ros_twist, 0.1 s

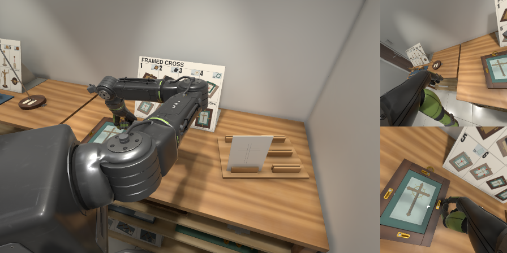R 462 -162 73, -32 35 -88, 61 -63 -47, 0, tips 33 78 94, 29 110 122, 5 40 64, -10 37 59, -21 37 55. L 446 171 313, 0 0 -100, -100 0 0, 96, tips 15 12 123, 21 -106 124, 4 -106 125, -13 -107 122, -28 -104 102. Base. Camera -202 -248 630, 72 -24 -65, -31 -95 0

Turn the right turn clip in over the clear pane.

right_twist: {linear: {x: 0.005, y: 0.017, z: -0.029}, angular: {x: 0.00, y: 0.00, z: 0.00}}
right_gripper: {position: 0.000}
right_thumb: {thumb_x: 0.000, thumb_y: 0.000, thumb_z: 0.000}
right_index: {index_x: 0.000, index_y: 0.000, index_z: 0.000}
right_middle: {middle_x: 0.000, middle_y: 0.000, middle_z: 0.000}
right_ring: {ring_x: 0.000, ring_y: 0.000, ring_z: 0.000}
right_little: {little_x: 0.000, little_y: 0.000, little_z: 0.000}
left_twist: {linear: {x: 0.000, y: 0.000, z: 0.000}, angular: {x: 0.00, y: 0.00, z: 0.00}}
left_gripper: {position: 0.096}
left_thumb: {thumb_x: 0.000, thumb_y: 0.000, thumb_z: 0.000}
left_index: {index_x: 0.000, index_y: 0.000, index_z: 0.000}
left_middle: {middle_x: 0.000, middle_y: 0.000, middle_z: 0.000}
left_ring: {ring_x: 0.000, ring_y: 0.000, ring_z: 0.000}
left_little: {little_x: 0.000, little_y: 0.000, little_z: 0.000}
cmd_vel: {linear: {x: 0.000, y: 0.000}, angular: {z: 0.00}}
